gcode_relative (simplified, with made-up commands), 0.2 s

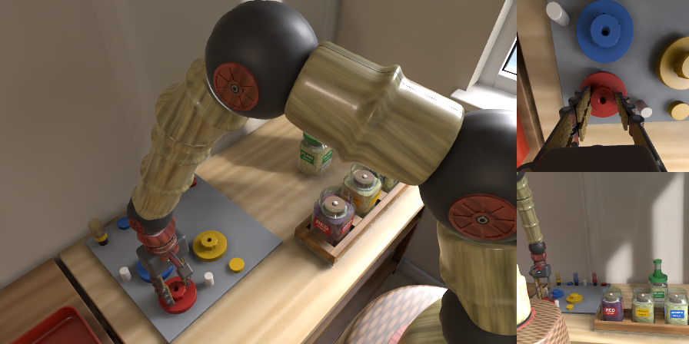R 552 163 54, 0 0 -100, 0 -100 0, 41. Base. Camera 101 336 854, 51 -51 -70, -71 -70 -1

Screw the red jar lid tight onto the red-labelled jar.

G91 G1 X-0.1 Y0.2 Z1.7 A0.0 B0.0 C0.0 S30.3
